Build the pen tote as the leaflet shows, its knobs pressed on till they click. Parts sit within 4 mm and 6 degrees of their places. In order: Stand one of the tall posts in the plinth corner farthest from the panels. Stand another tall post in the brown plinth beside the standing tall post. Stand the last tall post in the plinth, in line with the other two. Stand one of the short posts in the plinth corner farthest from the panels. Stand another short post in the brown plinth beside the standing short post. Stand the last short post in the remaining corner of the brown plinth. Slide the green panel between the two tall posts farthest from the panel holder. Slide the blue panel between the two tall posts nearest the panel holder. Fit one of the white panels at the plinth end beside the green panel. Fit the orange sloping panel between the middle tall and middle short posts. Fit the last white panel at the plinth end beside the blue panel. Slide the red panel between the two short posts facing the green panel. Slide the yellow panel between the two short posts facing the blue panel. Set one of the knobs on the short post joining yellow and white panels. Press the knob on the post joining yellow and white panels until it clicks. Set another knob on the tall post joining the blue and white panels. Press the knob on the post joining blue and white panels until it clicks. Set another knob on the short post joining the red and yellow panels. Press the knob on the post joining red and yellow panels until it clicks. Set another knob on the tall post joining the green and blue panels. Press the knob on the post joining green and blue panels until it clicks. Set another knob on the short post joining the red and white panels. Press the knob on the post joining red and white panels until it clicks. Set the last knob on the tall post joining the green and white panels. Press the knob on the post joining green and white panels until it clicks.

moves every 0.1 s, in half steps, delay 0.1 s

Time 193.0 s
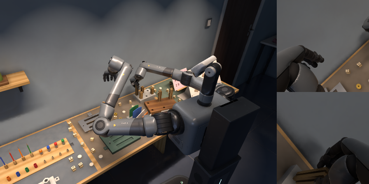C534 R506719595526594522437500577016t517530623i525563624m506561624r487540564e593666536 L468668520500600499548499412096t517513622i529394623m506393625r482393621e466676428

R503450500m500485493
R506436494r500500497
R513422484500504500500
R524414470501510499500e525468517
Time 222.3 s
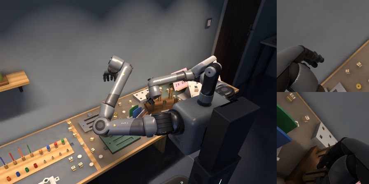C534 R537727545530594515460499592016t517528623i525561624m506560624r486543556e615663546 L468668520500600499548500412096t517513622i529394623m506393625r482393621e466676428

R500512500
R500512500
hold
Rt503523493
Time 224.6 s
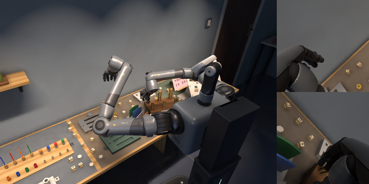C534 R523715540520597512447501585033t517522623i526572625m506572625r487540567e611660545 L468668520500600500548500412096t517513622i529394623m506393625r482393621e466675428

R443488480487472518500
R442492479486474517500
R439498479487476516500
R441504480490482513500
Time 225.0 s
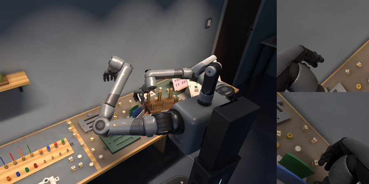C534 R511713535506600504431501573033t517522623i526572625m506572625r487540567e610662544 L468668520500600499548500412096t517513622i529394623m506393625r482393621e466675428

R455514483494488508500
R472520489
R489516494500500503500
hold
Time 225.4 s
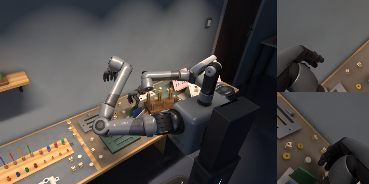C534 R502716532501600501426500567033t517522623i526572625m506572625r487540567e606665542 L468668520500600499548500412096t517513622i529394623m506393625r482393621e466675428

hold
R501500501
Ri500498500m500498500
R500502500t500504500i500495500m500495500
R500506500
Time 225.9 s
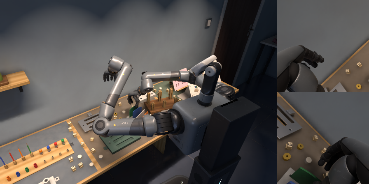C534 R502717532501600501426500568032t517522623i526571625m506571625r487540567e606666542 L468668520500600499548500412096t517513622i529394623m506393625r482393621e466675428

R501510499i499495500m500495500
R501514499t500503500i499495500m500495500
R503518497t500503500i499495500m500495500e501516499
R501520499i499494500m500495500
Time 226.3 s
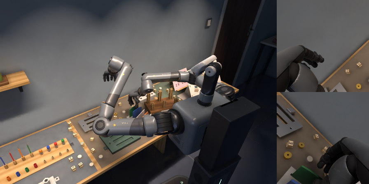C534 R502719532501600501426500568022t517526623i525564625m506564625r487540567e606667542 L468668520500600499548500412096t517513622i529394623m506393625r482393621e466675428

R501520499t500503500i499494500m500495500
R500518500t500503500i499494500m500495500
R501514499t500503501i499494500m500495500
R501510499t500504501i499494500m500495500
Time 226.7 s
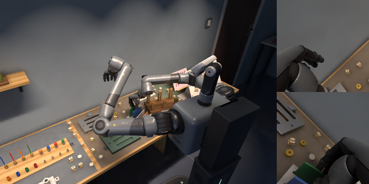C534 R502723532501600501426500568012t517529623i524557625m506558625r487540567e606669542 L468668520500600499548499412096t517513622i529394623m506393625r482393621e466675428

Rt500504500i500495500m500495500
Rt500506500m500495500
Rt500507499i500498499
R500500500
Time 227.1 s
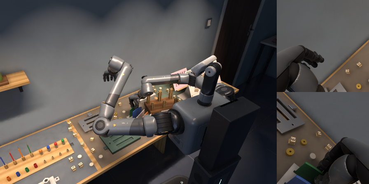C534 R502724532501600501426500568002t517534624i524553625m506553625r487540567e606670542 L468668520500600499548500412096t517513622i529394623m506393625r482393621e466675428

Rt500508498i499493498m500496498r500500499
Rt502516494i499488496m500492495r500500497
Rt503525489i499484493m500488492
Rr500500497
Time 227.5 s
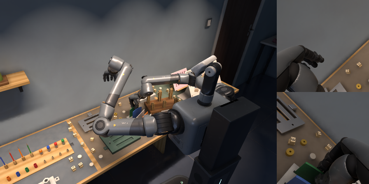C534 R502724532501600501426500568000t517536624i524552625m506551624r487540565e606670542 L468668520500600499548500412096t517513622i529394623m506393625r482393621e466675428

R500498500t503526489i499484493m500488494r500500497
R500488500r500500497
R500474500r500500497
R500462500
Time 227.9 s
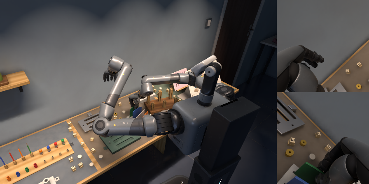C534 R502723532500600501426500568000t517536623i524551625m506550624r487540562e606669542 L468668520500600499548499412096t517513622i529394623m506393625r482393621e466675428

R501456501m500489494r500500497
R514448511
R531442523499502499500
R551440537499508499500r500501498
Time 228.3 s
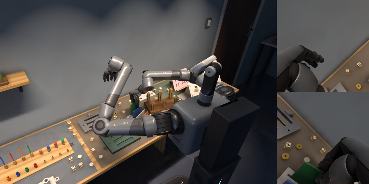C534 R504713533501600501427500568000t517536623i524551625m506550624r487540559e607665543 L468668520500600500548499412096t517513622i529394623m506393625r482393621e466675428

R565442548500514500500
R575446555500516500500e573484517
R578450558500518500500t504526489r500502499e573482514
R578454558499518499500e571480509
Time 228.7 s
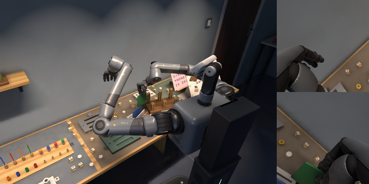C534 R518701543500600500433500575000t517536623i524551625m506550624r487541557e620660547 L468668520500600500548500412096t517513622i529394623m506393625r482393621e466675428

R578452558499518499500
R576454557499518499500
R576456557500518500500
R578456558500516500500
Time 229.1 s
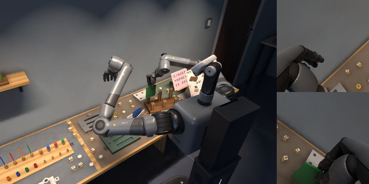C534 R534691556500600499444500583000t517536623i524551625m506550624r486543556e635655548 L468668520500600500548500412096t517513622i529394623m506393625r482393621e466675428

R580460558500516497500
R583470561500516497500
R583484561500514500500
R580500558500514500500
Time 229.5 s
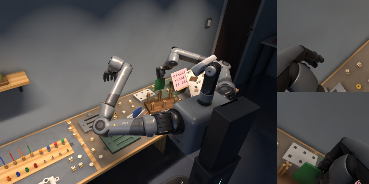C534 R552683568500600499454500589000t517536623i524551625m506550624r486543556e650651545 L468668520500600500548500412096t517513622i529394623m506393625r482393621e466675428

R576516554499514499500
R551526537500510500500
R524532518501504499500
R504522504
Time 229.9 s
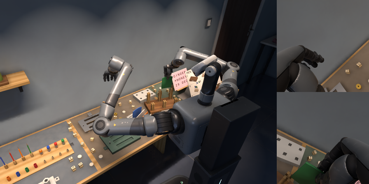C534 R565687578499600499462501592000t517536623i524551625m506550624r486543556e662650541 L468668520500600499548500412096t517513622i529394623m506393625r482393621e466675428

R500508500
hold
hold
hold
R499504499501500501500
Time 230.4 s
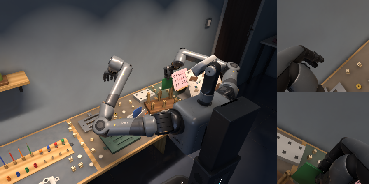C534 R566689578500600500462501592000t517536623i524551625m506550624r486543556e663651541 L468668520500600499548500412096t517513622i529394623m506393625r482393621e466675428

R499508499503500503500
R500510500503500503500
R500510500
R500512500501498501500
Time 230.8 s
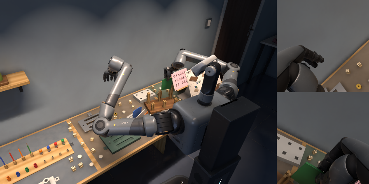C534 R565690578499600501462499592000t517536623i524551625m506550624r486543556e664652540 L468668520500600499548499412096t517513622i529394623m506393625r482393621e466675428

R499512499
R500512500500500500500
R500512500
R500508500
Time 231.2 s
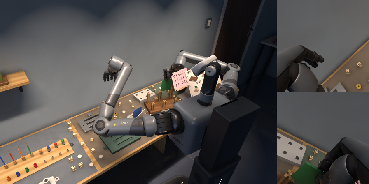C534 R565693578498600502461498592000t517536623i524551625m506550624r486543556e664653540 L468668520500600499548500412096t517513622i529394623m506393625r482393621e466675428

hold
hold
R500514500
R500532500
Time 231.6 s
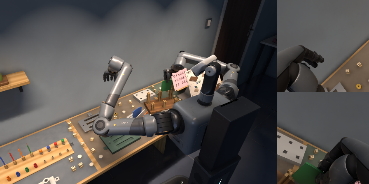C534 R565694578498600501461498592000t517536623i524551625m506550624r486543556e664653540 L468668520500600499548500412096t517513622i529394623m506393625r482393621e466675428

R500550497
R500560497
R500564500
R500562500
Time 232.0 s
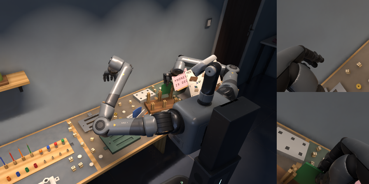C534 R565704578498600501461498592000t517536623i524551625m506550624r486543556e664656540 L468668520500600499548500412096t517513622i529394623m506393625r482393621e466675428

R500552497
R500540497
R500524500
R500514500
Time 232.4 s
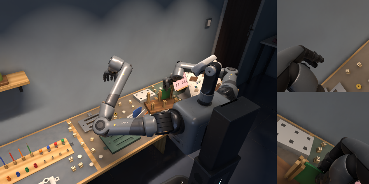C534 R565715578499600502461498592000t517536623i524551625m506550624r486543556e664660540 L468668520500600499548499412096t517513622i529394623m506393625r482393621e466675428

hold
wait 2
R501500499
hold
Lr500502500
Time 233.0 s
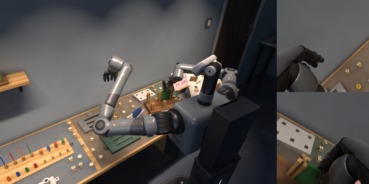C534 R565717578499600502461498592000t517536623i524551625m506550624r486543556e664661540 L468668520500600499548499412096t517513622i529394623m506393625r482393621e466675428

Rt505526489 Lr502520501
Lr504551488
Lr505563459
Lr503546449
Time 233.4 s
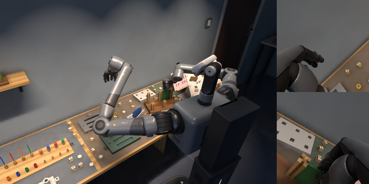C534 R565717578499600502461498592000t517536623i524551625m506550624r486543556e664661540 L468668520500600499548499412096t517513622i529394623m506393625r484415621e466675428

hold
hold
Lr500501494
Rt504520492i499488495m500492496 L503502500t500498501i500502501m500503500r500499496
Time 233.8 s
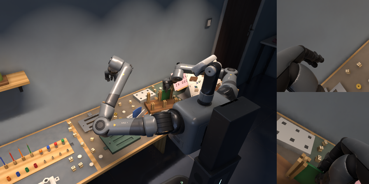C534 R565717578499600502461498592000t517536623i524551625m506550624r486543556e664661540 L468668520500600499548500412096t517513622i529394623m506393625r487461571e466675428

R500498500t501507498i500496499m500497499 L511512500500498500500t500492502i499508501m500508500
Rt500499500i500501500m500501500 L524524501500496500500t500489502i499511501m500512500r500499498
R500496500t500499500i500501500m500501500 L542546506500494500500t500489501i499511500m500512500
R500496500t500498500i500504501m500502500 L559564509500490500500t500488500i499511500m500512500
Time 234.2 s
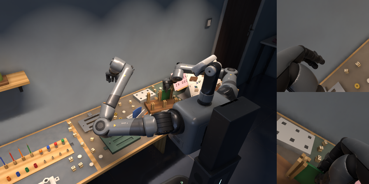C534 R565717578499600502461498592000t517535624i524552625m506551625r486543556e664661540 L471671520500600499550499413089t517506624i528402625m506400625r487460567e466676428

R500494500i500504500m500503500 L571576509500488500500t500490500i499512500m500512500
R500490500t500496500i501509500m500507500r500499502 L574578509500488500500t500489500i499512500m500512500
R500484500t500494500i501514498m500510500r500499505 L575578510500488500500t500488500i499512500m500512500
R501480499t500496500i501512498m500508500r500499505 L575578510501488499500t500489500i499512500m500512500
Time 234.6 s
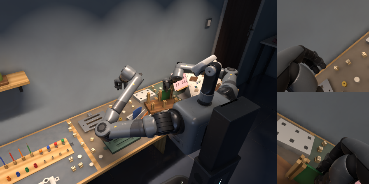C534 R565716578498600502461498592005t517532624i524554626m506554625r486543557e664660540 L485686522500600499556500417061t517493624i527416625m506415625r487460567e468683429

R507468499t500499500i501506499r500499505 L574580509501488499500t500490500i499512500m500512500
R520454497t500503500i500500501r500499505 L569580507500490500500t500491500i500505500m500507500
R548446495500506500500r500499505 L562578506500492500500t500491500i499505500m500505500
R578444490500514500500 L552576507500494500500t500496499i500504499m500503499
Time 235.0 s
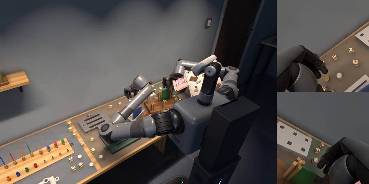C534 R567709578498600502461498592018t517529624i525564624m506562625r487541563e666657539 L500703524500600500563500423035t517481624i526429625m506429625r487460567e472691433

R595450488499520499500 L535560504t501480494i499514497m500512496r500500498
R600458485499524499500 L518540501t500498500i500501500m500502500r500499500
R603464485499526499500 L506522500t501486497i500505499m500505499r500500499
R602468486499526499500 Lt499507502i501494501m500495502r500500501
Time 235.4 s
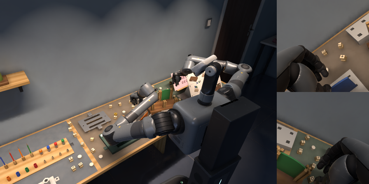C534 R586698576498600502474498597015t517531624i525563625m506562625r487541566e680647529 L508716525500600500565500424012t517467621i525438623m506437622r487460566e476697435

R600474488499524499500
R598480488497522497500 Li500496501
R592484488497522497500 Lt500504501
R589486488499520499500e521456411
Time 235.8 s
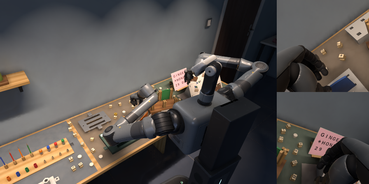C534 R607692573499600501492499600015t517531624i525563625m506562625r487541566e691635511 L508717525500600500565500424023t517472623i525433624m506433624r487460567e476697434

R586488488497520500500 Le496498501
R583490488497518500500
R569494490499514499500
R548496495499510499500
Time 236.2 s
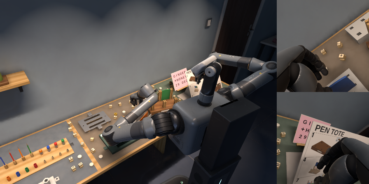C534 R626690570499600500507500600015t517531624i525563625m506562625r487541566e695625492 L508717525500600500565500424025t517474623i525433624m506432624r487460567e475697435

R523498497499506499500
hold
L500500500
hold
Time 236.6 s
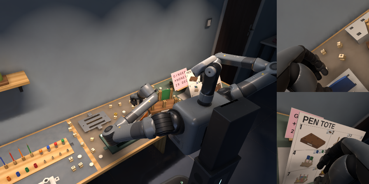C534 R632689569500600500512500599015t517531624i525563625m506562625r487541566e695623486 L508717525500600500565500424025t517474623i525433624m506432624r487460567e475697435

L501500499t500497500i500502500m500502500
L501508499t500495500i500504500m500504500
L501518499t500495500i500504500m500505500
L503528497t500495500i500504500m500505500
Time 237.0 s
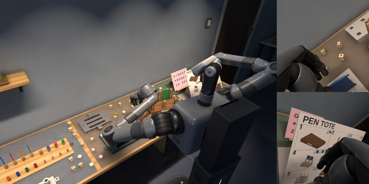C534 R632689569500600500512500599015t517531624i525563625m506562625r487541566e695623486 L509718525500600500565500424021t517472624i525434624m506434624r487460567e475697434

L503532497t500496500i500504500m500505500
L501528499t500496500i500504500m500505500
L500522500t500496500i500505500m500505500
Lt500496500i500505500m500505500
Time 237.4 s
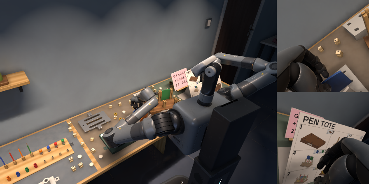C534 R632689569500600500512500599015t517531624i525563625m506562625r487541566e695623486 L509724525500600500565500424010t517466624i525439625m506440624r487460567e476699433

Lt500496500i500505500m500505500
Lt500496500i500505500m500505500
Lt500499500i500505500m500505500
Lt500494498i500502499m500502499
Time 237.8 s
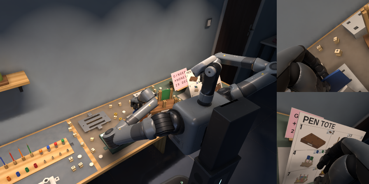C534 R632689569500600500512500599015t517531624i525563625m506562625r487541566e695623486 L509725525500600500565500424002t517463624i524444625m506445625r487460567e476700432

Lt502484494i500506497m500506496r500500497
Lt503475489i499510495m500509494
Lt503475489i499512495m500511494r500500497
Lr500500497
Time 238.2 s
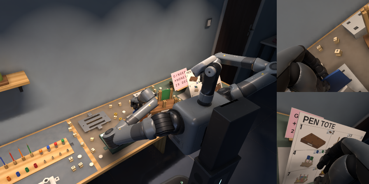C534 R632689569500600500512500599015t517531624i525563625m506562625r487541566e695623486 L509725525500600500565500424000t517461623i524445624m506446624r487460565e476700432

L501486499m500512494r500500497
L501472499r500500497
L500458500r500500497
L500450503
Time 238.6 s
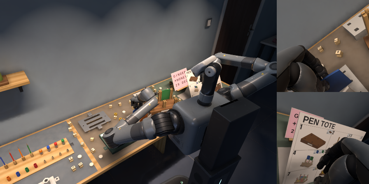C534 R632689569500600500512500599015t517531624i525563625m506562625r487541566e695623486 L509723525500600500565500424000t516461623i524445624m506446624r487460561e476699433

L511440514500502500500r500499497e498480541
L525432531500506500500e504476561
L539430551499512501500e512472581
L551434565499518501500i499513495r500499499
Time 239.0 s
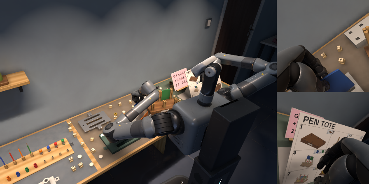C534 R632689569500600500512500599015t517531624i525563625m506562625r487541566e695623486 L511710528500600500564500423000t517461623i524445624m506447624r487459558e476695441

L556440574500522500500
L559442577501524499500
L558448575501524499500
L559452577500524500500
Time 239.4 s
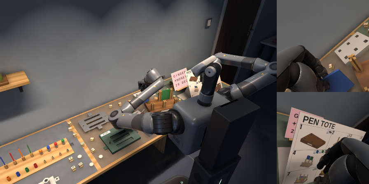C534 R632689569500600500512500599015t517531624i525563625m506562625r487541566e695623486 L523697543500600499552500414000t517461623i524445625m506447624r487458557e482688460

L562456579500526500500
L563460581501526499500
L559474577503522500500
R500500500 L551492568503516500500e541470541
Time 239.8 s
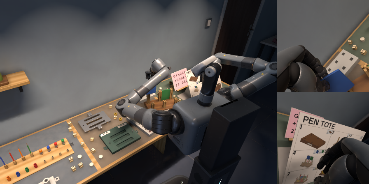C534 R632689569500600500512500599015t517531624i525563625m506562625r487541566e695623486 L536687560500600499535499406000t517461623i524445625m506447624r487458557e491680475

L530516541e523488520
L510530516
L499526501
hold
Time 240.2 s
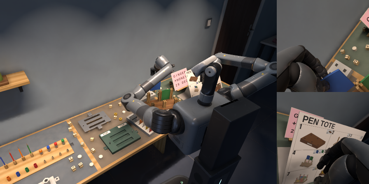C534 R633689570500600500512500599015t517531624i525563625m506562625r487541566e695623486 L543689570499600499528499404000t517461623i524445625m506447624r487458557e497676481

hold
hold
hold
L499506499506502500500
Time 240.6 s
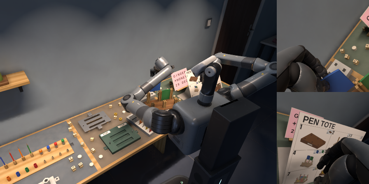C534 R632689569500600500512500599015t517531624i525563625m506562625r487541566e695623486 L543690569500600500528500404000t517461623i524445625m506447624r487458557e497677480

L497510497508504500500
L499512496508504500500
L501510499
L501512499
